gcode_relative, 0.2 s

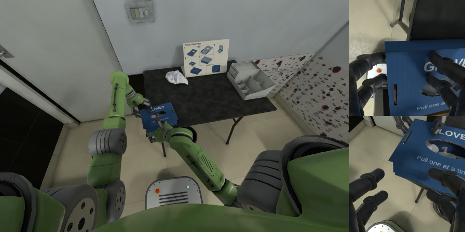R 407 60 832, 57 45 -68, 59 -81 -4, 60, tips 19 -39 147, 18 38 147, -18 38 147, -18 -38 147. L 569 132 791, -7 -27 -96, 23 -94 25, 60, tips 18 38 146, 18 -38 147, -18 -38 147, -18 38 146. Base. Head -7 56. Camera 102 -9 1408, 55 -7 -83, -12 -99 0

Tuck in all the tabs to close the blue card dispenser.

T1 G91 G1 X0.4 Y-0.2 Z-24.6 A0.5 B-3.9 C1.1 S60.3
T2 G91 G1 X0.0 Y-0.3 Z-0.1 A0.0 B0.0 C0.0 S57.3
